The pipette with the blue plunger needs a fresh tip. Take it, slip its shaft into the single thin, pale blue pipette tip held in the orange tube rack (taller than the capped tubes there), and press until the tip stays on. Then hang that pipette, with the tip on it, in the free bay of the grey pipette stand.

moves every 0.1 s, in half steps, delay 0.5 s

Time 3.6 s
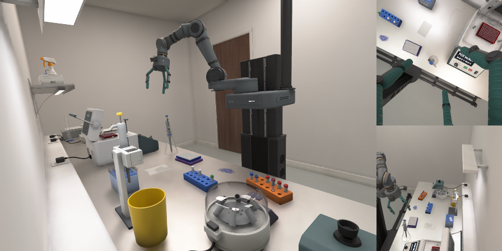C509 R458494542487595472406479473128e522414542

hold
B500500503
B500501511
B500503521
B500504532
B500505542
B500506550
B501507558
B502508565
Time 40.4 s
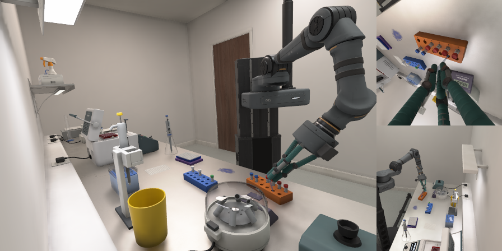C509 R565573394439575525570566473011e607462396

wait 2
R507486497
R515470495
R519456496
R517448499499504502540
R503450514495512504500
R488460530493518507500
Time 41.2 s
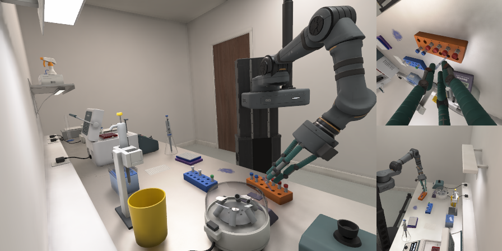C509 R565573394439575525570566473020e607462396

R471470545491526511500
R460476555488532511500
R454478560487534513500
R454478560487534513500
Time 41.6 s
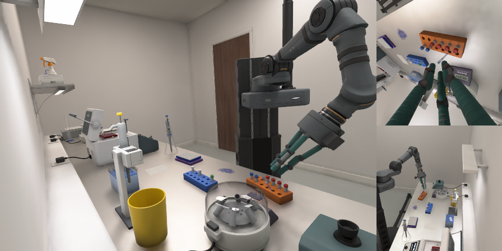C509 R568564393439575525570566472020e610455398

R454478560487534513500
R454480560487534513500
R454480560488534511500
R454478563488534511500
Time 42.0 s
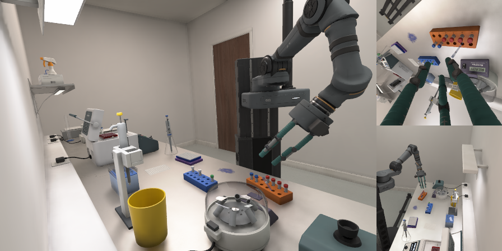C509 R564557401439573529561567458045e605448401

R454478563487532513500
R455478562487532513500
R455478559487534513500
R454480560489534514500
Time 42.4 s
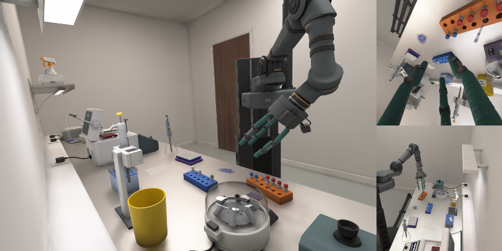C509 R553552415441571538538566435060e596443405

R454480560490534512500
R455478562488534511500
R455478562487534513500
R454480560487532513500
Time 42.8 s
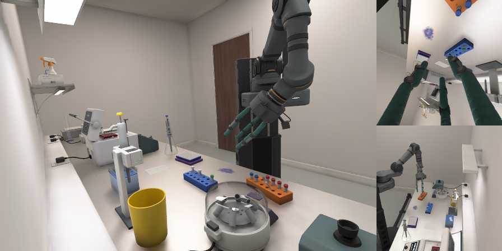C509 R543547429445571544514560422060e584438410

R455480559487532513500
R456480560487532513500
R456480560487534513500
R454478560487534513500
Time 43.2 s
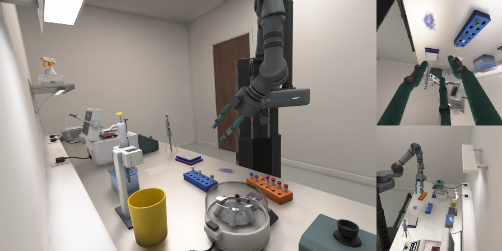C509 R532543442451571551487552416060e572433418

R454478560487532513500
R454480560487532513500
R455480559487534513500
R455478559488534511500
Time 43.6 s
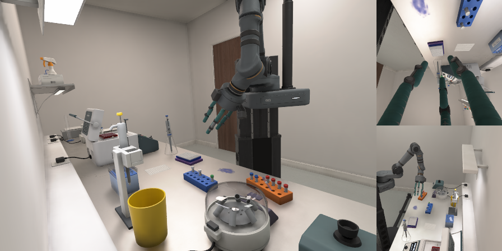C509 R522538455458572555462541417060e560428429

R456478560488532511500
R455480559487532513500
R455480559487532513500
R456478560487532513500
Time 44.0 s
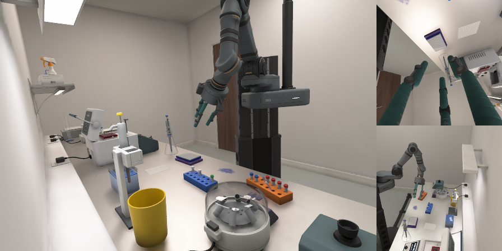C509 R512534469465575557438527426060e550423443

R455478559487532513500
R455478559487534513500
R454480560487534513500
R454480560487532513500
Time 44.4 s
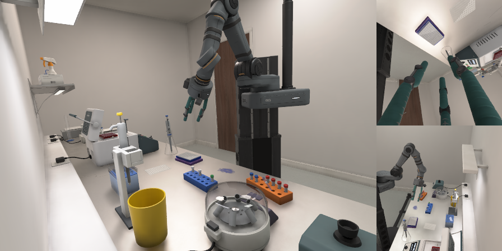C509 R504530480473578557422516440060e544419457

R455480559487532513500
R455478559487532513500
R453478558487532513500
R456482557487532513500
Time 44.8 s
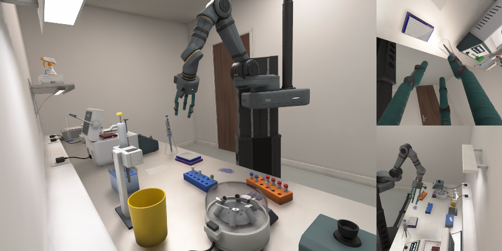C509 R494525493479581554408503461060e540417470

R460492555490528512500
R463504550491524511500
R471522541493518507500
R480538535497512505500
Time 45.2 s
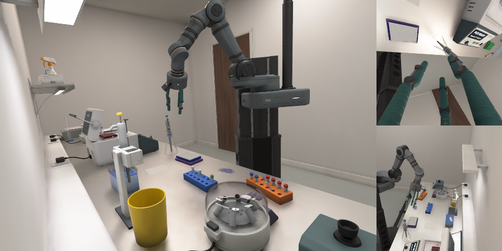C509 R482520508486586549401490489060e536417481

R490544527
R494540517
R498524506
hold
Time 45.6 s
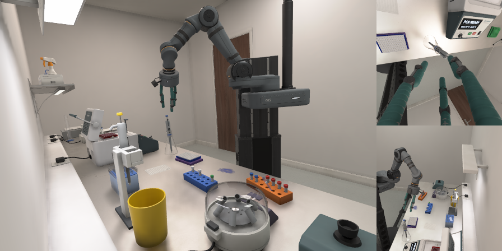C509 R473518519489589544402482512060e530419490

hold
hold
R497514505500498500500
R493530510500496500492
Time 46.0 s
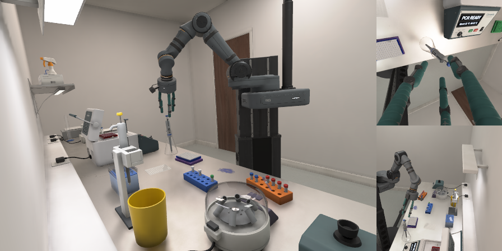C509 R470527526490590543404481518060e523423493

R492542516
R492548519
R493546522
R496542521
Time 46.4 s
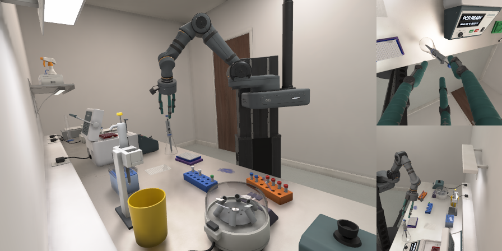C509 R470528526490590543404480518060e523424493

R495536518
R496532514
R496522509
R498514506
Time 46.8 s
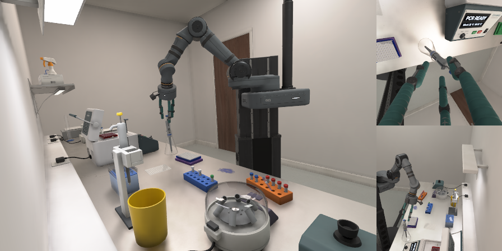C509 R469536529489590543403481516052e518428495

R499506504
hold
hold
R501500498500498500460
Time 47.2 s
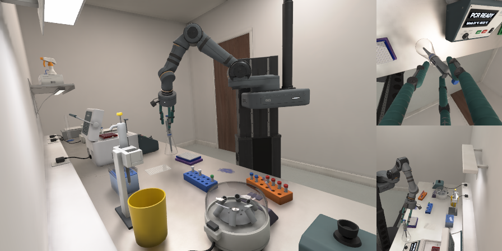C509 R468545533489590543403480516052e513433498

R501500498500498500460
R500500500500500500460
R499500502500500500460
R500500500500500500460
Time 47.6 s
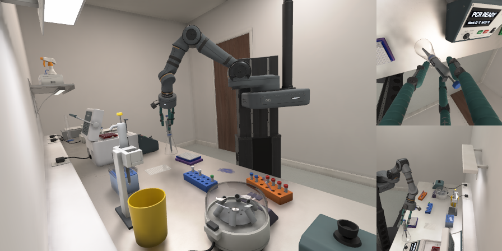C509 R467547534489590543403480516052e512434499

R500500500
hold
hold
hold
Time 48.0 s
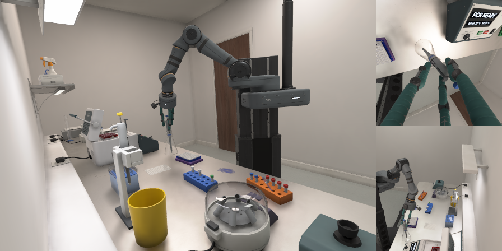C509 R467547534488590543403480515043e512434499

hold
hold
hold
hold
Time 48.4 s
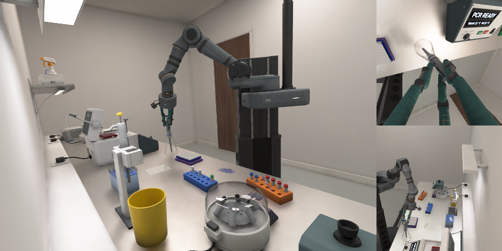C509 R467547534488590543403480515031e512434499

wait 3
R500486500
R499468502e513478509
R498444503
R497424505
R495410504
R494402501
R495398504
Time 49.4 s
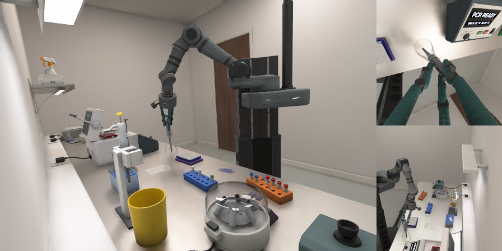C509 R467546534488590543403480515030e513433499

R495396504
R498402499
R503416488498498499500
R515444467498494496500
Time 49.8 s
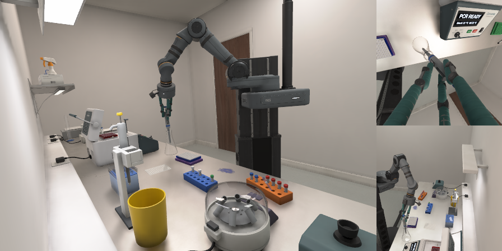C509 R467530535488590543403480515030e520425500

R527470444496488495500
R537494421496486495500
R546510408493484493500
R548518405493482493500
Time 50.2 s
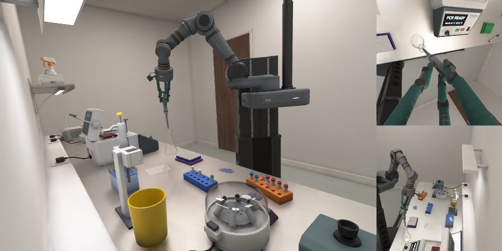C509 R466508535488590542403480515030e529419500

R548518405491482492500e534490477
R547516406491484492500
R547516406491484492500
R548516405491482492500
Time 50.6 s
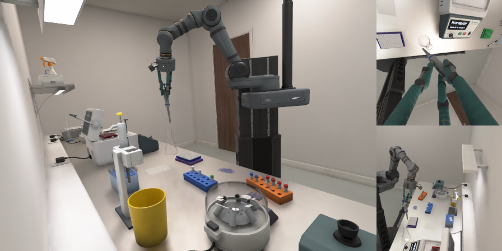C509 R471500523487591538402483508030e537415495

R549518403491482492500
R548516405490482493500
R547516406490482493500
R548516405491482492500
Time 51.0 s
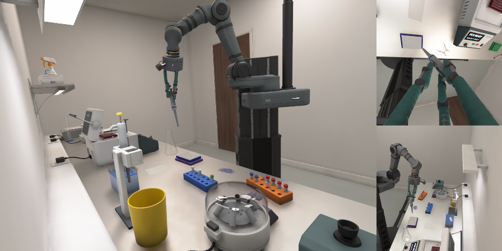C509 R482504502487594532401488496030e545413489

R549516403491482492500
R548516405491482492500
R548516405490482493500
R548516405490484493500
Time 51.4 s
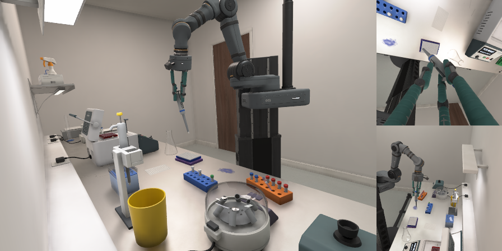C509 R492507481488596524402493482030e551412482

R549514406490484493500
R548514405491482492500e502504468
R547516406491482492500
R547516406490482493500
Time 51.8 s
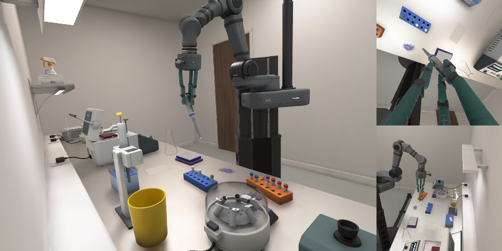C509 R503511461491598517405497469030e555412475

R548516407490482493500
R548518412492484495500
R545522420492486495500
R541526434492488495500
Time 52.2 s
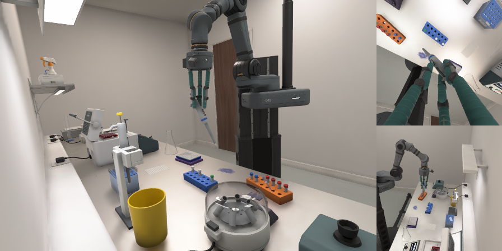C509 R514515440494599510410499457030e557412467

R537532447493490496500
R532538461
R532542473498498499500
R524536485498498499500
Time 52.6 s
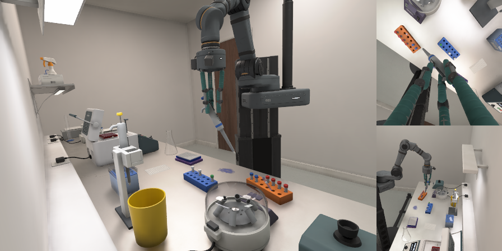C509 R525519420499600503416501446030e558415457

R514526493
R507514497
R503504499
hold
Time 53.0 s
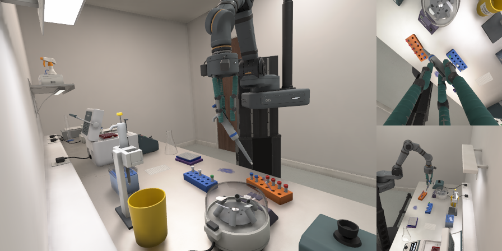C509 R532525408502600500420501440030e558417448

hold
R502500501
R502504501
R506508499
